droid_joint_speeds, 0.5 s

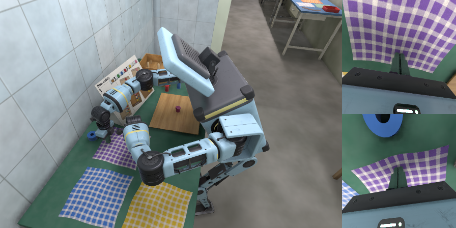R joints 118 2 -106 49 100 -77 70, 633 -41 13, 0 1 -100, -42 -91 -1, 1. L joints 116 18 -100 99 85 -79 58, 468 33 13, 1 0 -100, -40 -92 0, 2. Torso joints 372. Base. Camera 394 718 912, -11 -72 -68, -99 13 3

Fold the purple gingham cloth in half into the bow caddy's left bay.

[0.00, -0.01, 0.00, 0.00, -0.01, 0.00, -0.01, 0.98, 0.00, -0.01, 0.00, 0.00, 0.00, -0.01, 0.01, 0.94, 0.000, 0.000, 0.000, 0.000]
